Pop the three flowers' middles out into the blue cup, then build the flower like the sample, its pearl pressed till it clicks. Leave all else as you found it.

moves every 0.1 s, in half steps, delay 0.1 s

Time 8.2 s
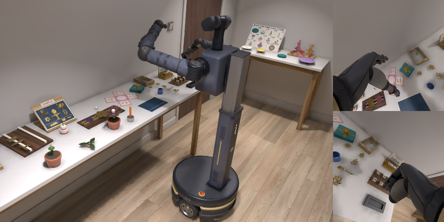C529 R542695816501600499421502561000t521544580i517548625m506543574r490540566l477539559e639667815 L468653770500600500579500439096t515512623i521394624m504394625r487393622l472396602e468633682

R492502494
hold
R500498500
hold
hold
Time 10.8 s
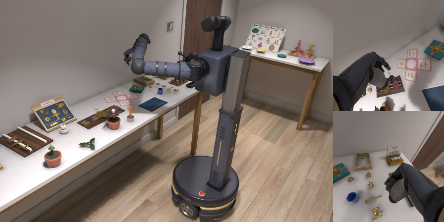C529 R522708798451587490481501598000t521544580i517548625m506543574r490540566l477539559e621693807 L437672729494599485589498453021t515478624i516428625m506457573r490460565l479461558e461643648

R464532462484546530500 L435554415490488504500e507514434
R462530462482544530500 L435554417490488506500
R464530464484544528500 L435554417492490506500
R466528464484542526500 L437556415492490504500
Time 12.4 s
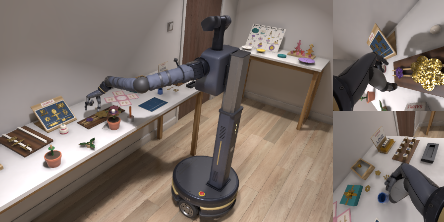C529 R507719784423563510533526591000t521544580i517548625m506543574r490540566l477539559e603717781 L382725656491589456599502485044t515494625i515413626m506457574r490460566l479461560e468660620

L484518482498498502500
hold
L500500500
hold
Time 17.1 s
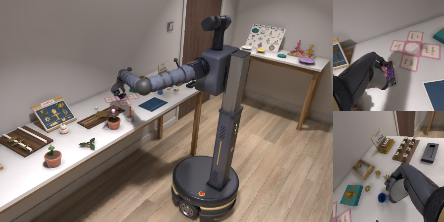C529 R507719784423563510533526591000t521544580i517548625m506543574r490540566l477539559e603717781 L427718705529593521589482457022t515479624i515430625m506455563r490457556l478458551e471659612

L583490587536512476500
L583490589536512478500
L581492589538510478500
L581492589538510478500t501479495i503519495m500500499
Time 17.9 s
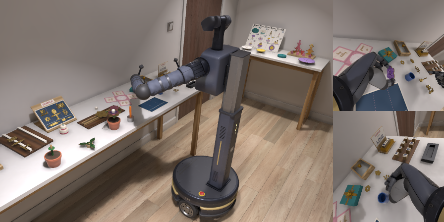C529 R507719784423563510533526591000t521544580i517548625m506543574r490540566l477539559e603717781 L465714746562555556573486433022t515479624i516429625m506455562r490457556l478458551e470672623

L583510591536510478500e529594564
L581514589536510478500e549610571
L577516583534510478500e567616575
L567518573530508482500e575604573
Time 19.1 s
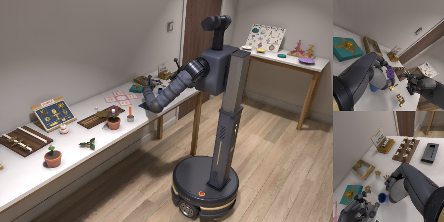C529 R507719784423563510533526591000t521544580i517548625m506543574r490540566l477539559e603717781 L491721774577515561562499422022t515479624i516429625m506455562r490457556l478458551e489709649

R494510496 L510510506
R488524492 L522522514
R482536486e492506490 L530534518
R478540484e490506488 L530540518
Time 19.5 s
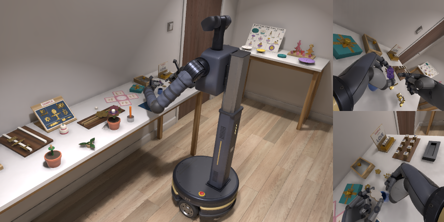C529 R505722783423563510533526591000t521544580i517548625m506543574r490540566l477539559e602718780 L494724776577515561562499422022t515479624i516429625m506455562r490457556l478458551e491710651

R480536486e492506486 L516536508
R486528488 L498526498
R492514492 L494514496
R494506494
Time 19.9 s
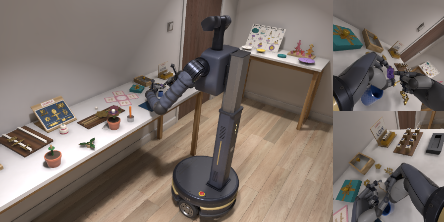C529 R501730780423563510533526591000t521544580i517548625m506543574r490540566l477539559e601719777 L496731778577515561562499422022t515479624i516429625m506455562r490457556l478458551e496714654

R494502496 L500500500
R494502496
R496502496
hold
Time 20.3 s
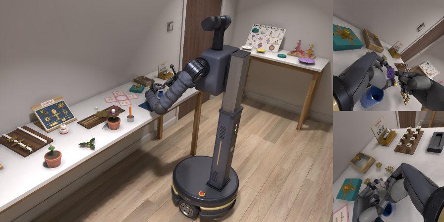C529 R500730779423563510533526591000t521544580i517548625m506543574r490540566l477539559e600719776 L496731778577515561562499422022t514479624i516429625m506455562r490457556l478458551e496714654

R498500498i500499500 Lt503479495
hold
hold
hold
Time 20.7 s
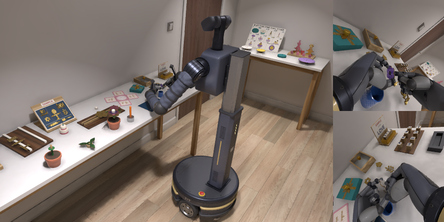C529 R500730779423563510533526591000t521544580i517547624m506543574r490540566l477539559e599720776 L496731778577515561562499422022t515479624i516429625m506455562r490457556l478458551e496714654

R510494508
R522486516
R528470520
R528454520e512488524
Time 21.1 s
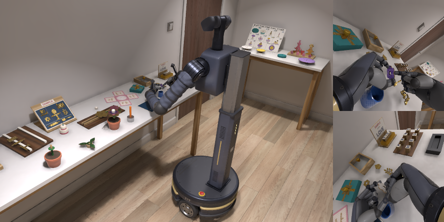C529 R503728781423563510533526591000t521544580i517547624m506543574r490540566l477539559e601719777 L496731778577515561562499422022t515479624i516429625m506455562r490457556l478458551e496714654

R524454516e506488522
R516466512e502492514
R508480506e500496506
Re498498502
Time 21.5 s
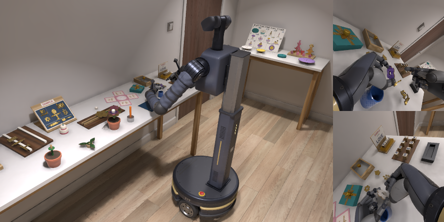C529 R507719784423563510533527591000t521544580i517547624m506543574r490540566l477539559e603717781 L496731778577515561562499422022t515479624i516429625m506455562r490457556l478458551e496714654

hold
hold
L496480496
L490462488498500502500
L464462462488498512500
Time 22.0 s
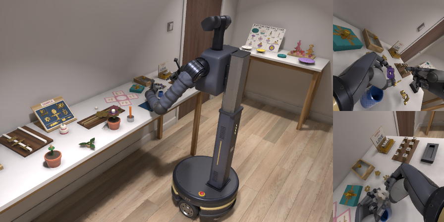C529 R507719784423563510533526591000t521544580i517547624m506543574r490540566l477539559e603717781 L496730777577515561562499422022t515479624i516429625m506455562r490457556l478458551e495713653

L439476433478496522500
L421488417472496526500e417402423
L417498411470496528500e433400427
L415500409470494528500e453408431
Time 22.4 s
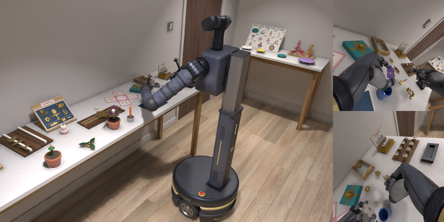C529 R507719784423563510533526591000t521544580i517547624m506543574r490540566l477539559e603717782 L486725767573531560564497423022t515479624i516429625m506455562r490457556l478458551e480698640

L417500409470494528500e469418438
L415502409470496528500e481430444
L415502411470496528500e491442450
L417502411470496528500e494446456
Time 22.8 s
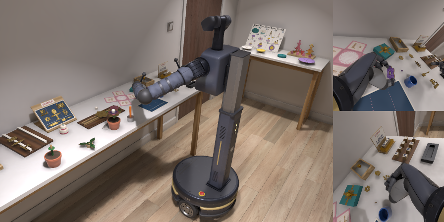C529 R507719784423563510533526591000t521544580i517547624m506543574r490540566l477539559e603717781 L467726747561559553569494428022t515479624i516429625m506455562r490457556l478458551e472679625

L417502411470496528500
L417504411470494528500
L419504413470494528500
L417504413470496528500
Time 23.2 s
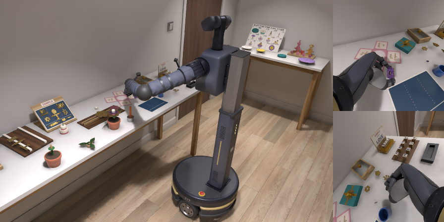C529 R507719784423563510533526591000t521544580i517547624m506543574r490540566l477539559e603717781 L445728723542583537574492433022t515479624i516429625m506455562r490457556l478458551e472669616

L417504413470496528500
L417504413470494530500
L417506411470494530500
L419506413470494528500e502480488
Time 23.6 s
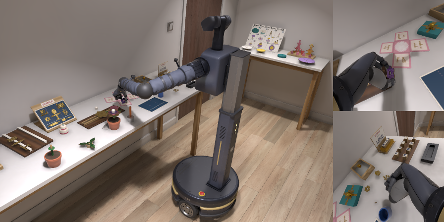C529 R507719784423563510533526591000t521544580i517547624m506543574r490540566l477539559e603717781 L426729703522596517578493437022t515479624i516429625m506455562r490457556l478458551e473664611

L417506413470494528500
L417506413470494528500
L419508413470494528500
L419508413470496530500
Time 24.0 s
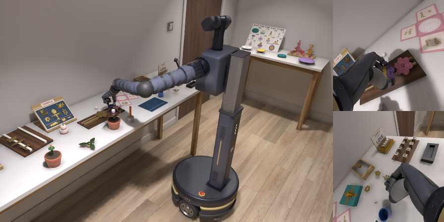C529 R507719784423563510533526591000t521544580i517547624m506543574r490540566l477539559e603717782 L407731682501600495582496442022t515479624i516429625m506455562r490457556l478458551e474661609

L419510413470496530500
L419510415470494528500
L425512423472494526500
L447520443480496520500e494510516
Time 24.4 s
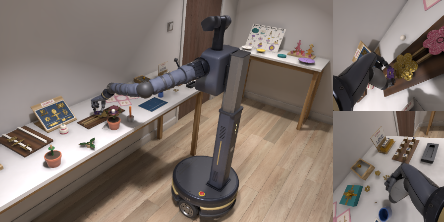C529 R507719784423563510533526591000t521544580i517547624m506543574r490540566l477539559e603717781 L388732662481594472584501446022t515479624i516429625m506455562r490457556l478458551e473662610

L468526468488498512500e494508516
L486526488
L496522498498500502500
L500512500
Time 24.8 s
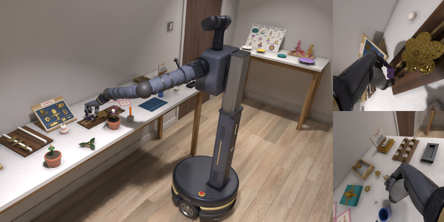C529 R507719784423563510533526591000t521544580i517547624m506543574r490540566l477539559e603717781 L379737653473588461585503447022t515479624i516429625m506455562r490457556l478458551e472665613

hold
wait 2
Lt501489498i501510498
Lt500499500i500501500
Lt500502500i500499500
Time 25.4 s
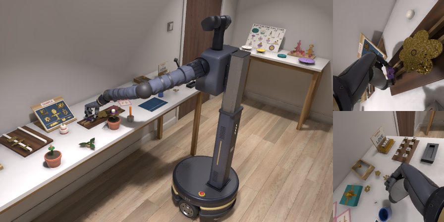C529 R507719784423563510533526591000t521544580i517547624m506543574r490540566l477539559e603717781 L379739653472588461585503447022t515479624i516429625m506455562r490457556l478458551e472666614

Lt500503500i500498500
Lt500503500i500497500
Lt500503500i500497500
Li500497500m500501503r500501502l500501501
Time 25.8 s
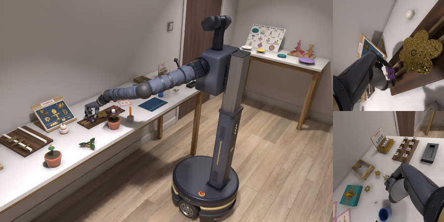C529 R507719784423563510533526591000t521544580i517547624m506543574r490540566l477539559e603717781 L379739653472588461585503447027t515482624i515426625m506455562r490457556l478458551e472666614

Lt500501500i500498500m500501506r500500504l500501504
Lr500501504l500501503
Li500499500m500500506l501501505
Lm500500506r500503504
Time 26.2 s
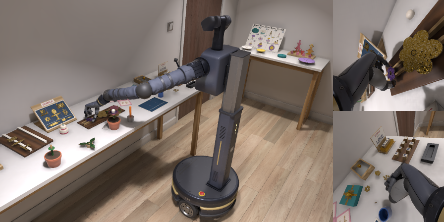C529 R507719784423563510533526591000t521544580i517547624m506543574r490540566l477539559e603717781 L379739653472588461585503447030t515484624i515423625m506456568r490458560l478460554e472666614

Lm500501505r500502505l501501504
hold
Lm500500501
Lr500500501l500500501
Rt500501502i500504501
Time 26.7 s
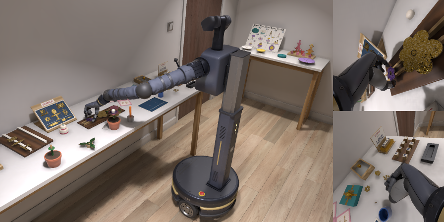C529 R507719784423563510533526591000t521544580i517547624m506543574r490540566l477539559e603717781 L379739653472588461585503447030t515485624i515423625m506457574r490460565l479461559e472666614

Rt499499517i498518504
Rt497481538i497539504l501500500
Rt495458540i498551500
Rt495448524i499543496
hold
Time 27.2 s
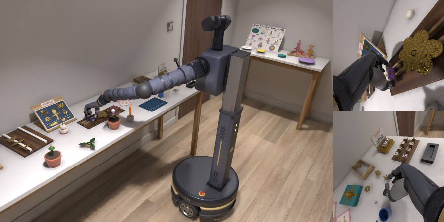C529 R507719784423563510533526591021t518526618i515581629m506543574r490540566l478539559e603717781 L379739653472588461585503447030t515485624i515423625m506456574r490460566l479461560e472666614

Rt499482497l501500500
Rt500494498
hold
hold
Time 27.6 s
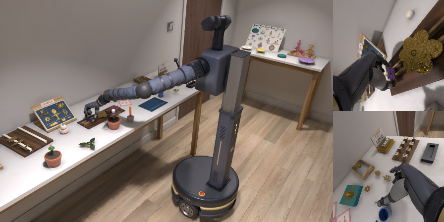C529 R507719784423563510533526591069t515489623i515604624m506543574r490540566l479539559e603717781 L379739653472588461585503447030t515485624i515423625m506456574r490460566l479461560e472666614

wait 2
R490502508500496492500t500506502i500498501 L500478500
R478504520502490484500t500517502i500489501 L500456500
R464504532506482476500t500516501i500488501 L500432500
R450506539508476468500t500511500i500488500e450464535 L500420500
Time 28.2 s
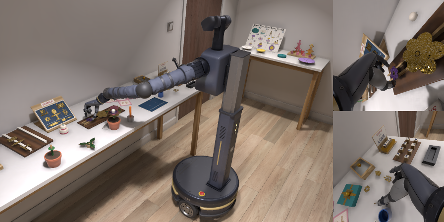C529 R505720786426567508532524592061t515495625i515599625m506543574r490540566l479539559e601716783 L379734653472588461585503447030t515485624i515423625m506456574r490460566l479461560e472664612

R440512533508472460500t500509500i500489500e436458533 L502432498
R434518521508468456500t500513500i500489500e426458521 L500452500
R432522497508468456500t500512500i500489500e420462507 L498476500
R436522475508468458500t500510500i500489500 L500494500
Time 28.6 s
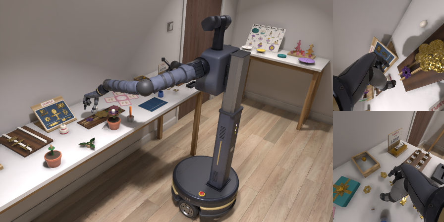C529 R493723793448585500516510598037t515511625i515583626m506543574r490540566l479539559e587707789 L379719653472588461585504447030t515485624i515423625m506456574r490460566l479461560e473659609

R450522455508468458500t500509500i500488500
R469518444508470458500t500509500i500487500
R483514436508472460500t500510500i500494500
R493510438508474466500t500504500i500494500
